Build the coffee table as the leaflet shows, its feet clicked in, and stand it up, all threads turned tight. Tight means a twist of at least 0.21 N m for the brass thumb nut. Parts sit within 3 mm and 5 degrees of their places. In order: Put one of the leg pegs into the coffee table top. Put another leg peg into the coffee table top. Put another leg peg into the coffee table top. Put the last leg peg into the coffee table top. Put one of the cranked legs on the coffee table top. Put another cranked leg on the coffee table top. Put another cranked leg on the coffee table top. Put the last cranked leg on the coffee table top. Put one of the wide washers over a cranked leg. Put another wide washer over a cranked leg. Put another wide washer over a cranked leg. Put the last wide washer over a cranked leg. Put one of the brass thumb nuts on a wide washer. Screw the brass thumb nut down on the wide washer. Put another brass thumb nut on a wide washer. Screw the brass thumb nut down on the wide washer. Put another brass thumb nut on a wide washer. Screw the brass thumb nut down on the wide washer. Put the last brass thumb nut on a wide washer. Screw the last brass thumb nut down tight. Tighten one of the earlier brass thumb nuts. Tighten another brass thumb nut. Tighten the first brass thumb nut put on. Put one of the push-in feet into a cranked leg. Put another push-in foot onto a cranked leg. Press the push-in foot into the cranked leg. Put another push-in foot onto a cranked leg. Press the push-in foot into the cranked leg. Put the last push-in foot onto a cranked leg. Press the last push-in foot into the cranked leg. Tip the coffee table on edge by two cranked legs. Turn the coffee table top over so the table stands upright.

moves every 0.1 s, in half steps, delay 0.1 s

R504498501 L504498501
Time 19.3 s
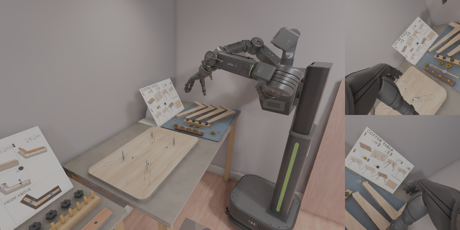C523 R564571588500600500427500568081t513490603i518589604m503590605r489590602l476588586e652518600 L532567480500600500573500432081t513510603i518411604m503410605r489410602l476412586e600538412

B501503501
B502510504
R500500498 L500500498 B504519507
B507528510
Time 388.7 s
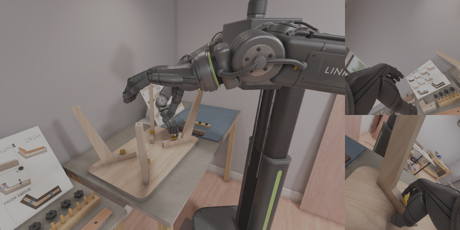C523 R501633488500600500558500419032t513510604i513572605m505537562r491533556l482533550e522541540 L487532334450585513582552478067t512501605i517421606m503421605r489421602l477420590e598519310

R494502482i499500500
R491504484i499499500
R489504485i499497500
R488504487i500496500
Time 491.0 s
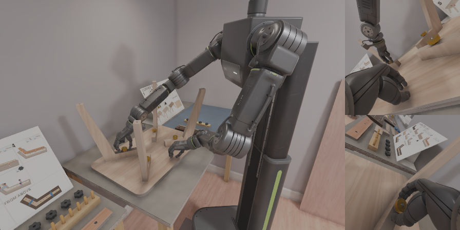C523 R437634454500600500409500459040t513513604i520566605m505566605r491534554l482533549e507555500 L502643450467594509591534477011t513472604i517448606m503448605r489448602l477446592e542578371

R496462501 L498522491
R500448508500498500500 Lt497524502
R516448528500496500500
R539462564500490500500 L499522494t497523503
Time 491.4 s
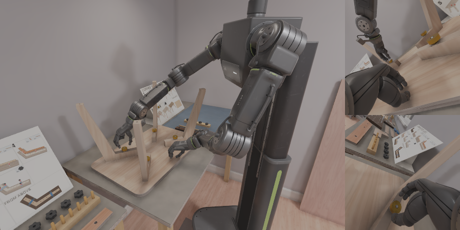C523 R438626456500600500409500459040t513513604i520566605m505566605r492534556l482533550e508552509 L502644450467594509591534477012t514472603i517448606m503448605r489448602l477446592e542578371

R561480595500488498500 Lt496523503
R576494614500486498500e567460645
R583502620500486498500
R583508620500486498500
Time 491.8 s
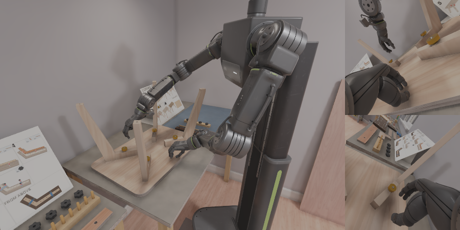C523 R448622471499600500412499453040t513513604i520566605m505566605r492534556l482533550e514549524 L502644450467594509591534477011t513471603i517448606m503448605r489448602l477446592e542578371

R583510620501488496500
R583510620501490496500
R579512615498492498500 L496522491
R569520605498494498500 Lt498524504
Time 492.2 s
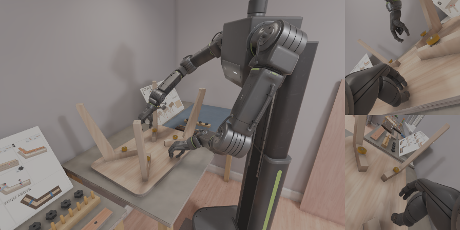C523 R465623494500600500416500447040t513513604i520566605m505566605r492534556l482533550e529540545 L502644450467594509591534477011t512471603i517448606m503448605r489448602l477446592e542578371

R554530581500494498500
R529538547 Lt498523503
R510540521 Lt499524502
R499528504 Lt499525502
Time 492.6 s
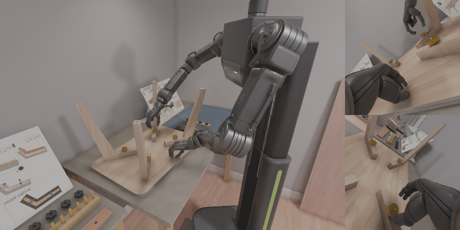C523 R472627505500600500417500444040t513513604i520566605m505566605r492534556l482533550e534537550 L503643450467594509591534477010t512470604i517448606m503448605r489448602l477446592e542578371

L496522491
hold
Lt498525502
hold
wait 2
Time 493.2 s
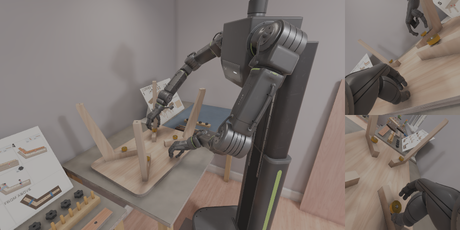C523 R472629505501600500417501444040t513513604i520566605m505566605r492534556l482533550e533538549 L502643450467594509591534477010t513471604i517448606m503448605r489448602l477446592e542578371

Lt498526502
R499502496
Lt497526501
hold
R497504497
Lt497526502
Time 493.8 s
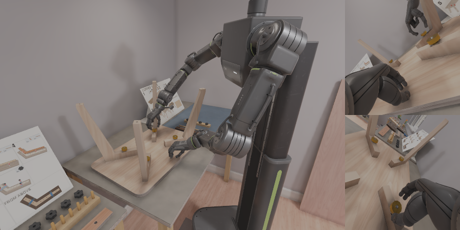C523 R472629505501600500417501444040t513513604i520566605m505566605r492534556l482533550e534538549 L502644450467594509591534477011t513472603i517448606m503448605r489448602l477446592e542578371

hold
L497522493
R497512497
R496522499
R496530499
R496532499500500500500
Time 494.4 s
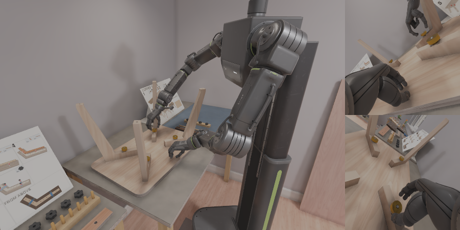C523 R472630505501600500417501444040t513513604i520566605m505566605r492534556l482533550e533538549 L502644450467594509591534477011t513472603i517448606m503448605r489448602l477446592e542578371

R498524498
hold
R497508497
hold
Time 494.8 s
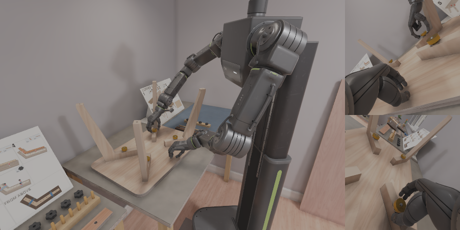C523 R472634505500600500417500444040t513513604i520566605m505566605r492534556l482533550e533541547 L502644450467594509591534477011t513472603i517448606m503448605r489448602l477446592e542578371

hold
Lt497525503
Rt499505500i500495500m500495500
hold
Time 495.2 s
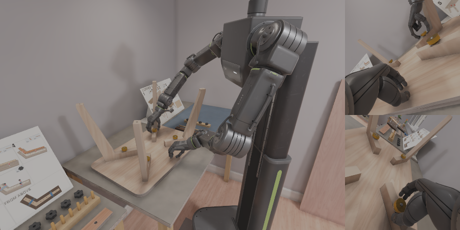C523 R472634505500600500417500444040t513513604i520566605m505566605r492534556l482533550e533541547 L502643450467594509591534477011t513472603i517448606m503448605r489448602l477446592e542578371

Ri500495500m500495500
Rt500504500i500495500m500495500
Ri500495500m500495500 Lt497526502
Rt500503500i500495500m500495500
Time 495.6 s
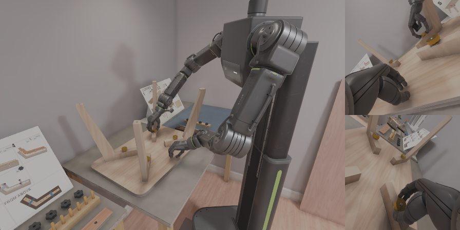C523 R472634505500600500417500444028t512518604i520559605m505559605r492534556l482533550e533541547 L502643450467594509591534477011t513472604i517448606m503448605r489448602l477446592e542578371

Rt500503500i500495500m500499500
Rt500499500i500498500m500499500
Rt502515496i499492497m500491496r500500499
Rt504532487i497485494m499483492r500500497l501500498 Lt498526502
Rt504533487i497484494m499483492
Rt504533485i498484494m499483492
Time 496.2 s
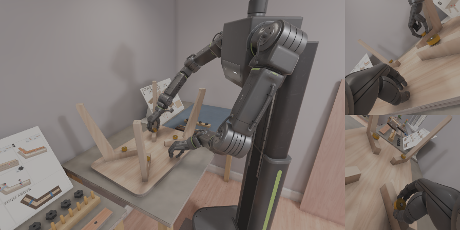C523 R472634505500600500417500444021t513521604i520554605m505556605r492534555l482533549e533541547 L502643450467594509591534477011t513472604i517448606m503448605r489448602l477446592e542578371

Rt505536483i498482493m500481491r500500498l501500498
Rt505539479i497480492m500479490r500500498
Rt506540477i496480491m500478489r500500498l500500498
Rr500500498l500500498
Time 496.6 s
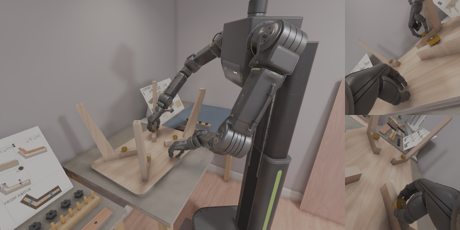C523 R472634505500600500417500444020t512522604i519554605m505556605r492534552l483533547e533541547 L502643450467594509591534477011t513472604i517448606m503448605r489448602l477446592e542578371

Rt506540477i498479491r500500498
hold
R496504499500502500500r500501498l500501498
R496504499500510500500
R496504501500522500500
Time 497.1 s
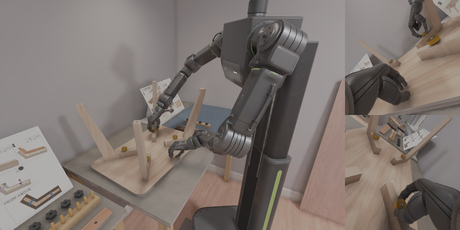C523 R472634505500600500417500444020t512522604i518554605m509556605r492534549l482533544e533541547 L502643450467594509591534477011t513472604i517448606m503448605r489448602l477446592e542578371

R496504501500532500500
R496504501500540500500m495477489r500501499l500501500
R496504501500542500500
R495504503500542500500
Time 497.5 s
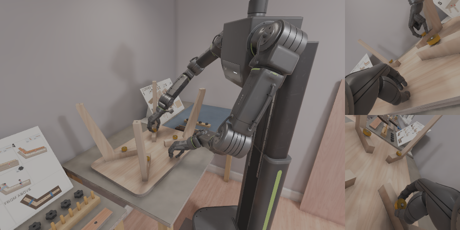C523 R472634505501600500409500458020t510522604i518554605m509556605r492535548l482534543e538546547 L502643450467594509591534477011t513472604i517448606m503448605r489448602l477446592e542578371

R495504503502538500500
R495504503502534500500
R495504503502530500500t510540477m496476487r499501499e523506505 Lt496526502
R496504501500526500500
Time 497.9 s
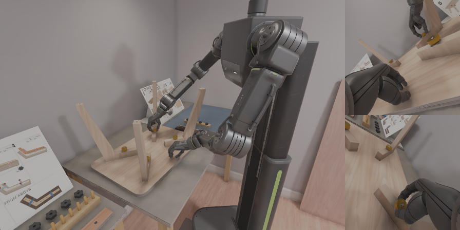C523 R472634505500600500402500480020t510523604i518554605m508557605r492535547l482535543e544552545 L502643450467594509591534477011t514472604i517448606m503448605r489448602l477446592e542578371

R496504501500524500500
R496504501500524500500 Lt496527501
R496504501500524500500 L498524491
R496504501500522498500 Lt496527501
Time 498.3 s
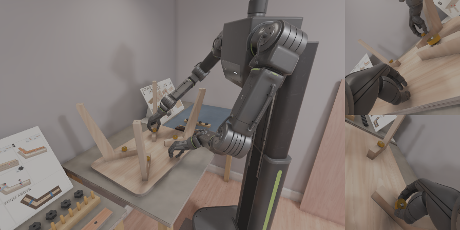C523 R472634505500600499400500494020t511523604i518554605m506556605r491536547l482535543e545554544 L502643450467594509591534477011t514472604i517448606m503448605r489448602l477446592e542578371

R496504501500518498500
R496504501502514498500 Lt495527502
R496504501502510500500
R496504501500508500500 Lt494526503
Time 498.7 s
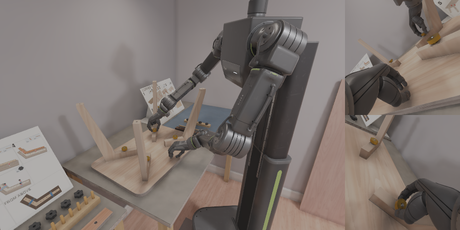C523 R472634505500600500400500506020t510523604i518554605m506556605r491536547l482535543e546556542 L502644450467594509591534477011t514472603i517448606m503448605r489448602l477446592e542578371

R496504501500508500500
R496504501500508498500t511541476
R496504501500508498500 L498524491t494527502
R496504501500508498500
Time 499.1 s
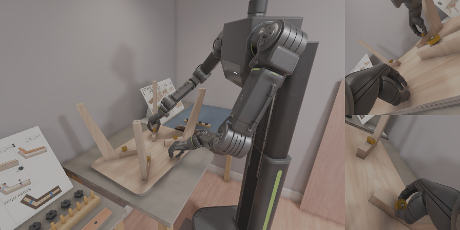C523 R472634505500600499400500510020t510523604i518554605m506557605r491536547l482535543e546557542 L502643450467594509591534477010t514471603i517448606m503448605r489448602l477446592e542578371

R498504502500510500500
R498504502502510500500 L498522491
R498504502502508500500 Lt494528502
R498504502500508498500 Lt493528502
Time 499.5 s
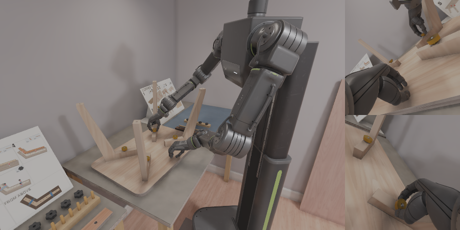C523 R472634505500600499401500514020t510523604i518554605m506557605r491536547l482535543e547558541 L502644451467594509591534477010t514471603i517448606m503448605r489448602l477446592e542578371

R498504502500508498500
R496504501500508498500
R496504499500508498500t512541476
R498504502500510500500 Lt493528501
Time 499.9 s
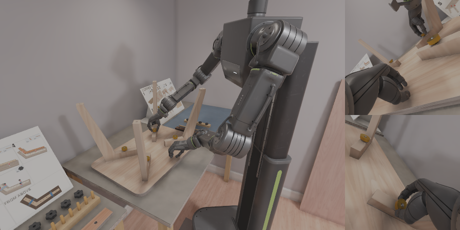C523 R472634505500600499402500518020t509523604i518554605m506557605r491536547l482535543e547559540 L502643451467594509591534477010t513471604i517448606m503448605r489448602l477446592e542578371

R498504502502510500500
R498504502502508498500
R497504497500498500500
Lt494529501
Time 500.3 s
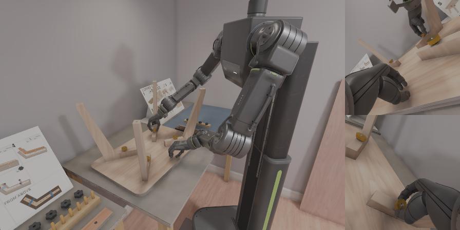C523 R472634505500600500403500522020t510523604i518554605m506557605r491536547l482535543e547559540 L502643451467594510591534477010t513471604i517448606m503448605r489448602l477446592e543578371

Rt513541476
Lt494529500
hold
Rt509529488i500486495m498483493
